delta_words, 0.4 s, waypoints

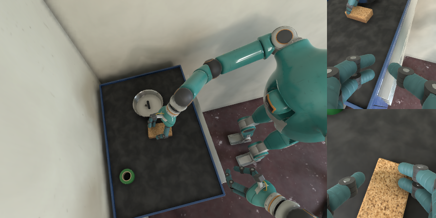R -107 835 286, -54 79 -28, -45 0 89, 45, tips 0 -31 145, 12 30 147, -12 31 146. L 186 737 90, -48 62 62, 84 14 52, 17, tips 0 18 145, 12 -17 146, -12 -17 146. Camera 888, -8 90 42, 100 8 0

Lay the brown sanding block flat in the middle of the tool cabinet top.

R down 1 away 1 tipaway 0 open 4t500497500i500503500m500506501 L up 1 tipaway 0 open 1t500500500i500500500m500500500
